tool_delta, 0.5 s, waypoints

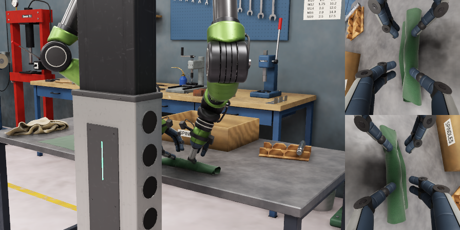R 89 404 1479, -5 78 62, 51 -51 69, 27, tips 0 -22 145, 12 22 147, -12 21 147. L 13 404 1534, 61 78 12, -52 51 -69, 27, tips 0 23 145, 12 -21 147, -12 -21 147. Base. Camera 458, 0 17 99, 100 0 0

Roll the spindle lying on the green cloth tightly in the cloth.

R495512512478500490496t500502500i500498501m500498500 L496487512522501510489t500498501i500502500m500501500 B500500500
